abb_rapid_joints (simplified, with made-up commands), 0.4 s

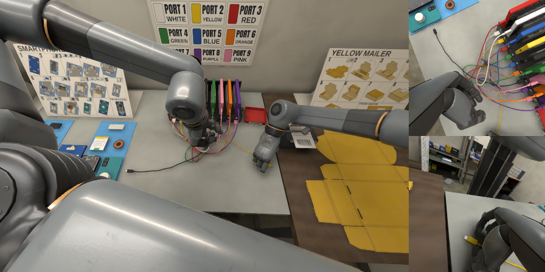R joints 79 46 -110 79 -50 79 58, 411 -137 -1, -10 -19 -98, -92 39 2, 12, tips 17 25 107, 26 65 109, 6 43 72, -13 40 63. L joints 103 78 -104 136 -91 56 17, 385 73 161, 43 -63 -64, 27 -59 76, 16, tips 17 -30 124, 25 -63 124, 6 -63 125, -13 -40 66. Torso joints 636. Base. Head 18 58. Camera 116 22 577, 51 17 -84, 31 -95 0
T_ROB_R: MoveAbsJ [79.1,46.2,-109.9,79.1,-50.5,79.1,58.3], v10, fine, tool0;
T_ROB_R: g_MoveTo 12.3;
T_ROB_R: Set_thumb [17.0,25.2,106.9];
T_ROB_R: Set_index [25.6,64.9,109.3];
T_ROB_R: Set_middle [5.6,43.2,71.6];
T_ROB_R: Set_ring [-13.1,39.6,63.2];
T_ROB_L: MoveAbsJ [103.0,77.5,-104.0,135.7,-91.4,55.8,17.4], v10, fine, tool0;
T_ROB_L: g_MoveTo 16.0;
T_ROB_L: Set_thumb [16.5,-30.5,123.5];
T_ROB_L: Set_index [25.0,-63.0,124.5];
T_ROB_L: Set_middle [5.6,-63.1,124.8];
T_ROB_L: Set_ring [-13.1,-39.9,66.5];
Set_torso [635.9];
Set_base [0.0,0.0,0.0];
Set_head [18.2,57.6];

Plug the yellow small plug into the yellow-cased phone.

T_ROB_R: MoveAbsJ [79.5,46.7,-109.7,79.6,-50.4,79.5,58.5], v20, fine, tool0;
T_ROB_R: g_MoveTo 0.0;
T_ROB_R: Set_thumb [18.4,35.1,104.6];
T_ROB_R: Set_index [24.9,54.7,104.7];
T_ROB_R: Set_middle [5.6,43.9,72.0];
T_ROB_R: Set_ring [-13.1,39.8,62.9];
T_ROB_L: MoveAbsJ [103.0,77.6,-104.0,135.8,-91.4,55.8,17.4], v10, fine, tool0;
T_ROB_L: g_MoveTo 15.9;
T_ROB_L: Set_thumb [16.6,-30.5,123.5];
T_ROB_L: Set_index [24.9,-63.0,124.5];
T_ROB_L: Set_middle [5.6,-63.4,124.7];
T_ROB_L: Set_ring [-13.2,-40.3,66.3];
Set_head [18.3,57.6];
